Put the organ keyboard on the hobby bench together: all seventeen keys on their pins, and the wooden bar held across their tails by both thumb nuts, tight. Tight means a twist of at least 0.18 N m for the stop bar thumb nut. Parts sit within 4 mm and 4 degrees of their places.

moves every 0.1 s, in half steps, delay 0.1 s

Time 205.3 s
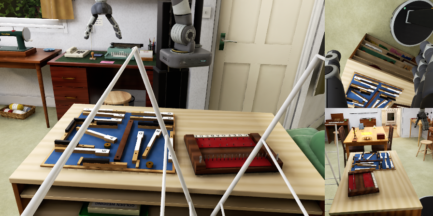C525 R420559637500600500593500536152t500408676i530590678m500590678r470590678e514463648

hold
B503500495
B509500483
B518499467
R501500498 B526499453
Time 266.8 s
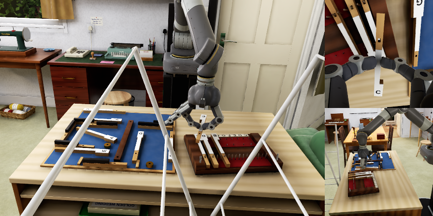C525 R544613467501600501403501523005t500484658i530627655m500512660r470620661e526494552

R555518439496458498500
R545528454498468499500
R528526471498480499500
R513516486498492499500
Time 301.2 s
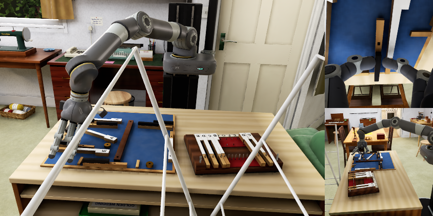C525 R425629462482598496492495400012t500481658i530622660m500516660r470622660e477534551

Rt500505500i500503497m500495500r500503497
hold
Rt500505500m500495500
Rt500504500m500495500
Rt500500499i500503497m500497498r500503497
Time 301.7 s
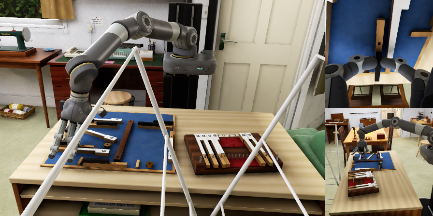C525 R425628462482598496492495400005t500485658i530621660m500513661r470621660e477534551

Rt500502497i500501499m500494496r500501499
Rt500504496i500497503m500491494r500496503
Ri500493505r500493505
R500498500t500506497i500492506r500493505
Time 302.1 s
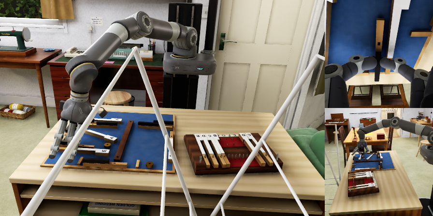C525 R425629462482598496492495400005t500484658i530618663m500512660r470616664e477534551

R500494500i500492506r500496503
R500486500i500492505r500499500
R502476501r500501499
R502470501
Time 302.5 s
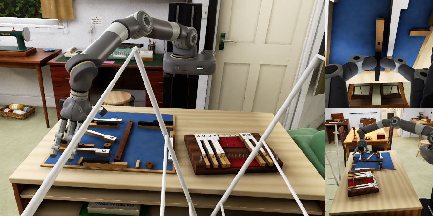C525 R425627462482598496492495400005t500484658i530608670m500512660r470606671e477533552

R500466500i500494503r500503498
R500470500i500493504
R500476500
R500484500i500495503
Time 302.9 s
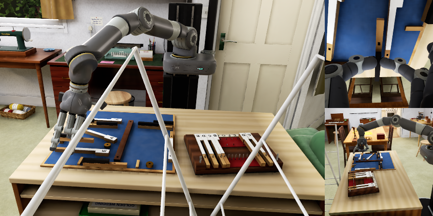C525 R426620462482598496492495400005t500484658i530601674m500512660r470604673e478530552

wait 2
R500500500
hold
Ri500506497r500502498
hold
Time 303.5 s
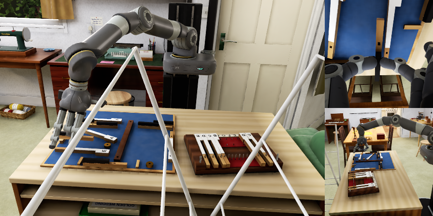C525 R425618462482598496492495400005t500484658i530597676m500512660r470605673e478529552

Ri500506497
Ri500506496r500503499
Ri500506496r500503499
Ri500506496
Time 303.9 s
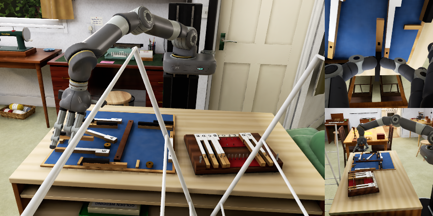C525 R425618462482598496492495400005t500484658i530604672m500512660r470601674e478529552

Ri500506496r500502499
Ri500506496r500502499
hold
hold
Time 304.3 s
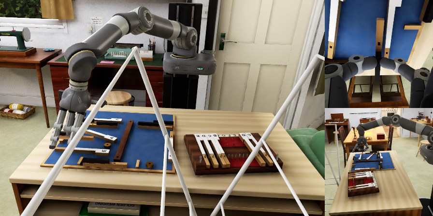C525 R425618462482598496492495400005t500484658i530611667m500512660r470604673e478529552

R504492500500502500500i500512490r500506496
R513482499500506500500i500512490
R537468497500512500500i500510491r500506496e509472504
R558460493500518500500r500506496e518462504
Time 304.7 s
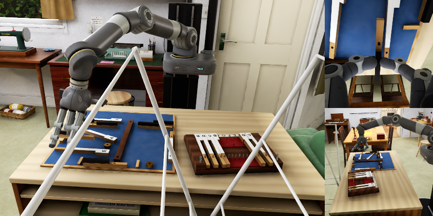C525 R427617462482598497490495401005t500484658i530621660m500512660r470608670e479527552

R578470491500526500500i500502498r500506496e532460497
R596488490501532498500r500506496
R603496489501534498500
R603498489501534498500
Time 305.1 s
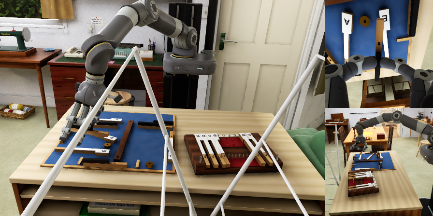C525 R443611460482598500471495404005t500484658i530626655m500512660r470614666e485519552

R603498489502534496500
R603500489502534496500
R604500487501534498500
R605500490501534498500
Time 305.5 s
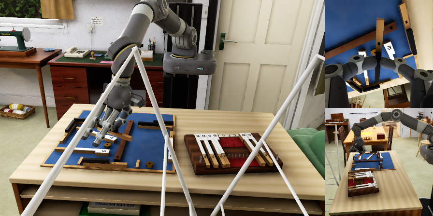C525 R467611458485599505447496415005t500484658i530626655m500512660r470615666e495515548

R605500490501534498500e540500483
R603500489501534498500
R603500489503534497500
R603500489503532497500
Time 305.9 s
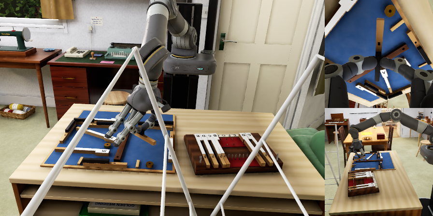C525 R490611456487599509426497433005t500484658i530626655m500512660r470615666e505514544

R603500489501532498500
R601498490501534498500
R603500491501534498500
R604502487501534498500
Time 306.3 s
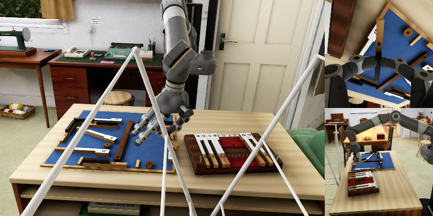C525 R513610453492599513411499454005t500484658i530626655m500512660r470615666e517517539

R603502489503534497500e542530484
R596504490503532497500
R582516493501526498500
R567526493501520498500
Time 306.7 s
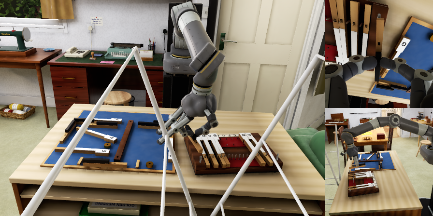C525 R536611451497599517402500479005t500484658i530626655m500512660r470615666e527523535

R541526496501514498500
R517518497
R504506500498502499500
R502500501
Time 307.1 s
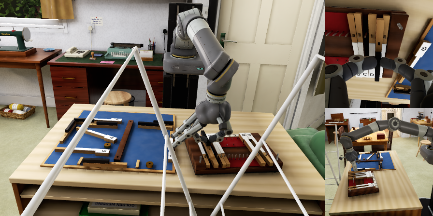C525 R546616450499598518401501490005t500484658i530626655m500512660r470614666e532528533

hold
hold
R498502499
R498506499503500499500
R500510500
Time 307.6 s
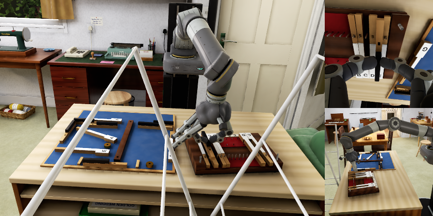C525 R546617450499599517400501490005t500484658i530626655m500512660r470614666e532527534

R500514500
R499516502
R500520500
R500520500
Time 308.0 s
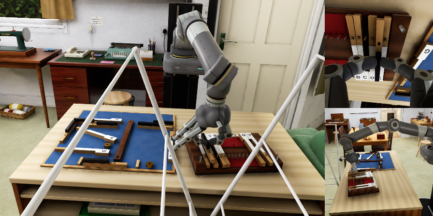C525 R546620450500598518400501490005t500484658i530626655m500512660r470614666e532530533

R500518500
R500512500
R500510500
hold
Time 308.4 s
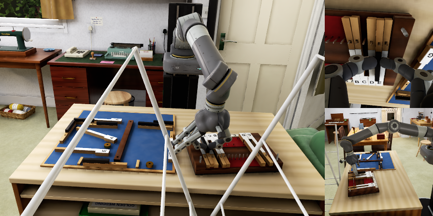C525 R546623450500598518400501491005t500484658i530626655m500512660r470614666e532532532

hold
hold
Rt500503499m500496498r500503498
Rt500500499m500499500r500501500
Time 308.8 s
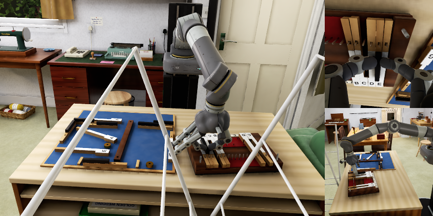C525 R546624450500598518400501490005t500484658i530626655m500512660r470615666e532532532

Rt500498500m500502500
Rt500497500m500503500r500499501
Rt500496500m500505500
Ri500499501r500505496
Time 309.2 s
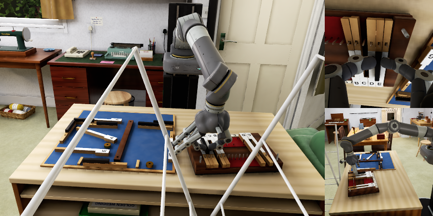C525 R546624450500598518400501490009t500482658i530626655m500514660r470615665e532532532

Rt500499500r500507494
Ri500499501r500507494
R500496500r500505495
R497488501
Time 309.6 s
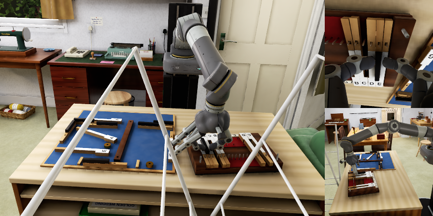C525 R546624450500598518400501490013t500480658i530625656m500517660r470619662e532532532

R491474505497502501500r500505496
R481460513r500503497
R463460525495504502500
R444478537489508504500r500505496
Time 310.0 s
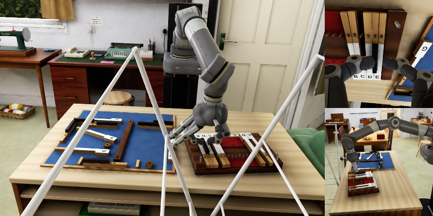C525 R543618452499599516400500492013t500480658i530625656m500517660r470619662e530526534

R429490547488510503500r500503497e439412549
R418496556488510503500e436418555
R414502556487510505500r500505496e447428555
R424512552488510503500r500503497
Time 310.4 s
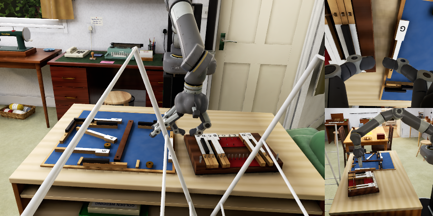C525 R526616462497600506400497499013t500481658i530625656m500517660r470617663e518507545

R443526540492508503500
R465538524495504502500r500505496
R485542509r500504497
R495530502499500502500
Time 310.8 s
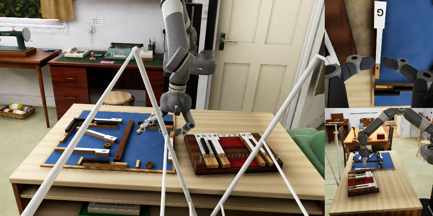C525 R516622470495600500400495504013t500481658i530625656m500517660r470618663e511499552

R499516502r500505496
Rr500504496
hold
Rr500503497
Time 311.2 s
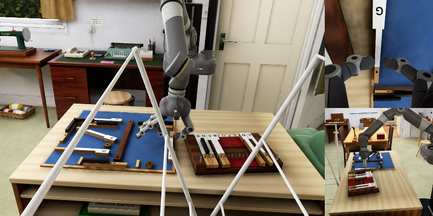C525 R515626470495600500400495504013t500481658i530625656m500517660r470622660e511500551

Rr500503497
R500502500
R500510500
R500518500r500503497
R500520500
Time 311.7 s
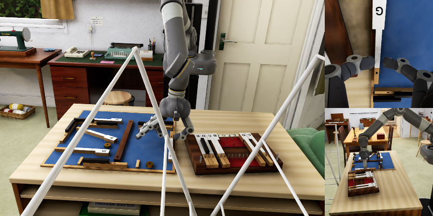C525 R515627470495600500400495504013t500481658i530625656m500517660r470620661e511501550

R500520500
R500516500r500503497
R500510500
R500504500r500503497
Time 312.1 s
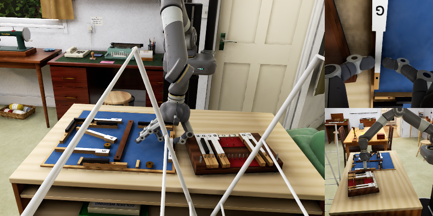C525 R515631470495600500400495504013t500481658i530625656m500517660r470619662e511503549

R500502500r500506494
Rr500507494
hold
Rr500504497
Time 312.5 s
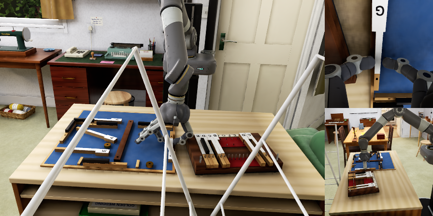C525 R515631470495600500400495504013t500481658i530625656m500517660r470621661e511503549

Rr500503497
Rt500505500m500495500
hold
Rt500505500m500495500
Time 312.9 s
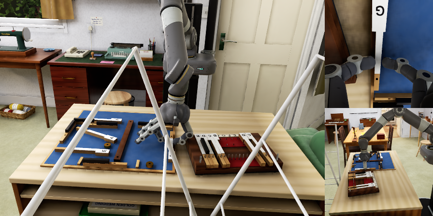C525 R515631470495600500400495504009t500483658i530625656m500515660r470624657e511503549

Rt500504500m500495500
Rt500499499m500499499
Rt500501498i500498502m500495497r500498502
Rt500503497i500494505m500492495r500493506
Rt500505497i500493506m500491495r500493506
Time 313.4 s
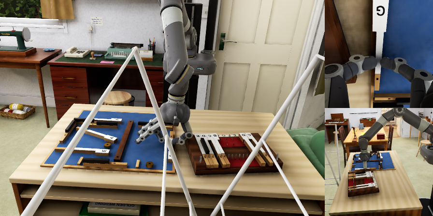C525 R515631470495600500400495504005t500484658i530625657m500512660r470625657e511503549

Ri500492506m500492495r500492506
R500496500t500506497i500492506m500491496r500492506
R500488500i500492506r500492506
R500478500i500492505m500491495r500492505
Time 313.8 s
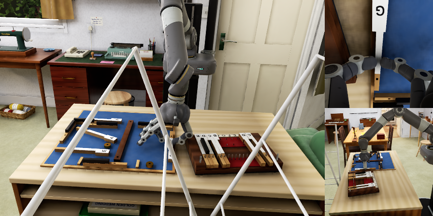C525 R515631470495600500400495504005t500484658i530616664m500512660r470615664e511503549

R500470500i500492505r500492505
R500468500i500492505r500492505e495488511
R500470500i500492505r500492505
R497474501i500492504r500492504
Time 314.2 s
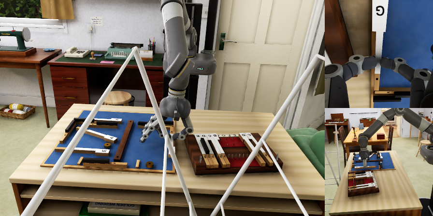C525 R515625470495600500400495504005t500484658i530606670m500512660r470606671e511501551

R500482500i500492504
R502492501i500493503r500496502
Rr500496502
hold
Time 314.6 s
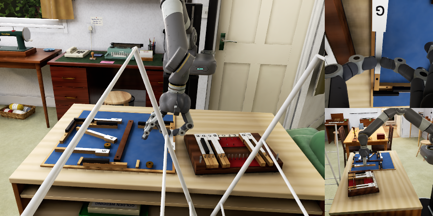C525 R515621470495600500400495504005t500484658i530597675m500512660r470598675e511499552

hold
Ri500506497r500506497
hold
Ri500506497r500506497
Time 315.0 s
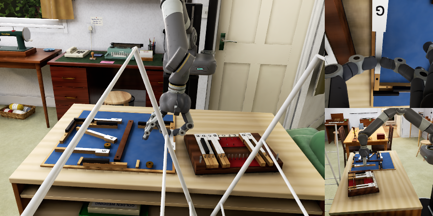C525 R515621470495600500400495504005t500484658i530597675m500512660r470598675e511499552

R500500500i500506497r500506497
Ri500506497r500506497
Ri500506497r500506496
Ri500506496r500506496
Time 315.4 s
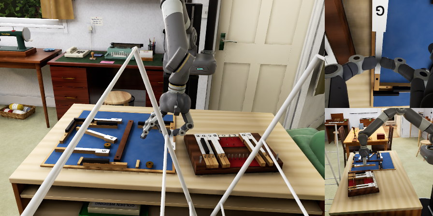C525 R515621470495600500400495504005t500484658i530604671m500512660r470605671e511499552

Ri500506496r500506496
hold
hold
R500492500i500512491r500514489
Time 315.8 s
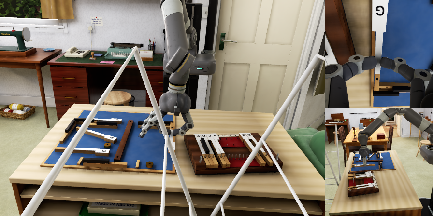C525 R515621470495600500400495504005t500484658i530611667m500512660r470611667e511499552

R502482501r500514489
R505468498500492500500r500512490
R512460497500480500500i500505496
R521470496500464500500i500504497
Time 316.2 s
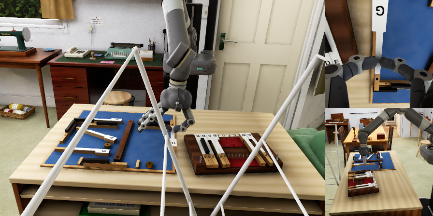C525 R516616469495600500400495499005t500484658i530621659m500512660r470625657e512497554

R530486496502452501500
R536496494502442501500
R540498494502436501500
R543500493500434500500e495506496
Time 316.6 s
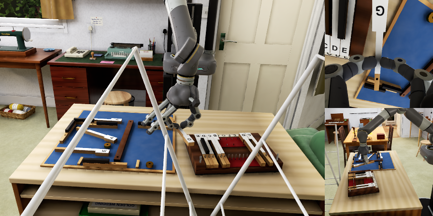C525 R523613468494600498408494461005t500484658i530625656m500512660r470626655e513496554

R541500492500436500500e494508495
R540500494502436501500e496508494
R540500494502434501500
R541500492500434500500
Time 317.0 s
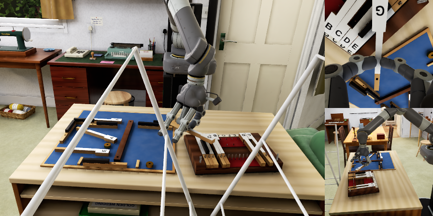C525 R532613467495600497439494421005t500484658i530625656m500512660r470626655e512497553

R541500492500436500500
R538500493500436500500
R541500492502434501500
R541498492502434501500
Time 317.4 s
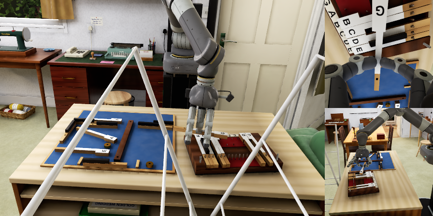C525 R541614465497600495486495401005t500484658i530625656m500512660r470626655e513499551

R541500492502436501500e499518487
R541500492502436501500e499520487
R538500493502434501500e506518487
R540500494502434501500e508518486
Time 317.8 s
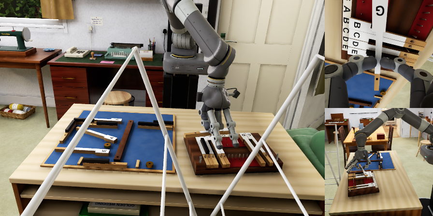C525 R551613463499600496536496407005t500484658i530625656m500512660r470626655e513503548

R541498492502436501500
R541500492502434501500
R543500493502434501500
R541500492502436501500
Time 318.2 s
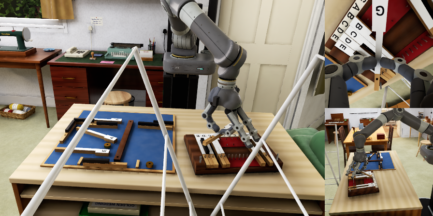C525 R560613461500600497577498437005t500484658i530625656m500512660r470626655e516507545

R541500492502436501500
R540500494504436500500
R538504493504438502500e519530482
R532514492502448501500
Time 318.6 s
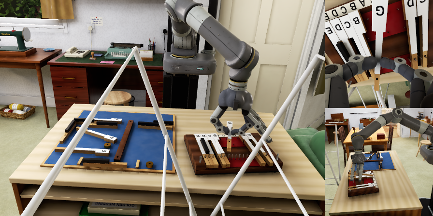C525 R569613460500600499598500482005t500484658i530625656m500512660r470626655e521512541

R524524495502460501500
R514522498500476500500
R507516499500490500500
R502508501500496500500
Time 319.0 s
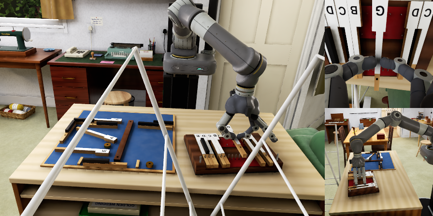C525 R574618459500600500600500508005t500484659i530625656m500512660r470626655e524518538

hold
R500500500
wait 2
R500502500
R499506502500498500500
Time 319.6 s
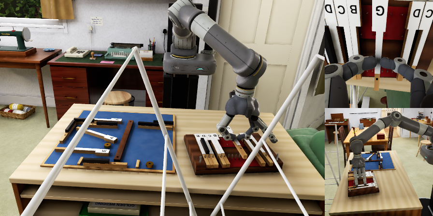C525 R574619459500600500600500509005t500484659i530625656m500512660r470626655e524518538

R499510502
R500514500
R500518500
R500522500
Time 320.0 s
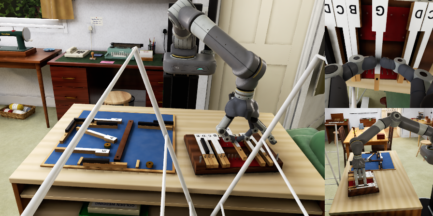C525 R574621459500600500600500510005t500484659i530625656m500512660r470626655e524519537

R500522500
R500518500
R500514500
R500510500
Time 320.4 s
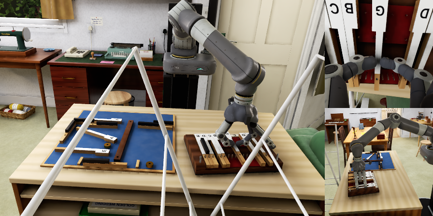C525 R574626459500600501600500510005t500484659i530625656m500512660r470626655e524522536

R500506500
hold
hold
Rt500505497i500501499m500493496
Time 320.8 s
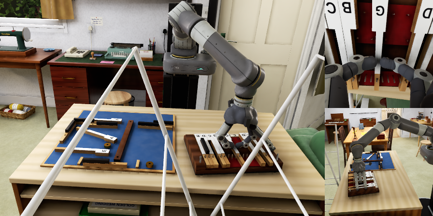C525 R574627459500600500600500510005t500484658i530625656m500512660r470626655e524522536

Rt500502499m500498499
Rt500499500i500499500m500501500
Rt500497500i500499501m500502500
Rt500496500m500504500
Rm500505500
Rr500499501
